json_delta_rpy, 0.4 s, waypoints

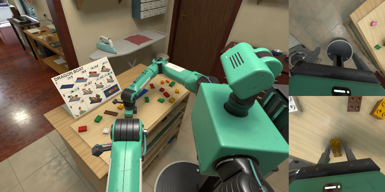R 488 -222 34, -1 0 -100, 4 -100 0, 49. L 412 177 253, 0 0 -100, 10 -99 0, 110. Base. Camera 354 414 792, 6 -76 -65, -99 -10 3

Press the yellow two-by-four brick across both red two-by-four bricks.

{"right": {"position": {"x": -0.5, "y": 0.6, "z": -7.7}}, "left": {"position": {"x": -0.1, "y": -0.2, "z": 0.0}}}
